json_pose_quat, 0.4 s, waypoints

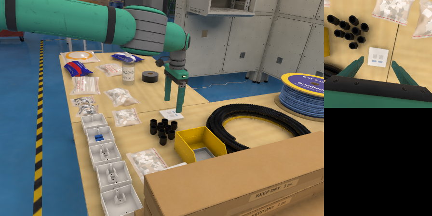R 709 -312 59, -1 0 -100, 71 71 0, 106. Camera -179 -575 529, 83 29 -47, 36 -93 7
{"arm": {"position": [0.709, -0.312, 0.059], "rotation": [0.003, -0.382, -0.924, 0.000], "gripper": 0.106}}

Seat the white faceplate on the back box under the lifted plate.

{"arm": {"position": [0.707, -0.312, 0.014], "rotation": [0.002, -0.383, -0.924, 0.000]}}
